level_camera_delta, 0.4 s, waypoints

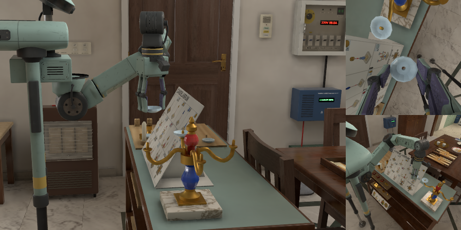R -58 246 1307, 1 100 1, -86 1 -51, 54. Base. Camera 515, 0 21 98, 100 -2 0

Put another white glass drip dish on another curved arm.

R496521365499491500492 B500500500
